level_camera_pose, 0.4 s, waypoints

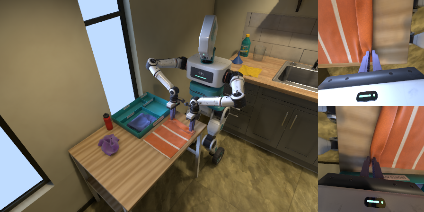R 40 1111 1240, -9 99 -11, -65 -14 -75, 11. L 182 1110 1091, -10 99 -10, 65 14 75, 10. Base. Camera 1132, -4 62 79, 100 7 0
R510778560491599489435486425011 L546778523490599490565514575010 B500500500

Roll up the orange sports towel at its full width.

R509778559491599489435486425006 L545778521491599490565514575005
